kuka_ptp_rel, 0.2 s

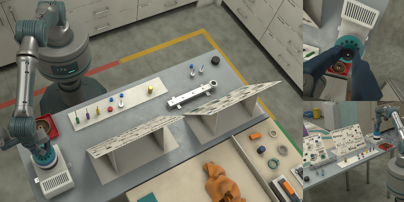R joints 13 50 56 0 73 152, 726 -164 177, 0 0 -100, 25 -97 0, 29. Torso joints 199. Base. Camera 1268 51 1444, -46 22 -86, 28 96 9

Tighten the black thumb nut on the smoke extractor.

PTP_REL {A1 0.03, A2 -0.15, A3 0.28, A4 -0.03, A5 -0.15, A6 4.60}
GRIP(0.5)
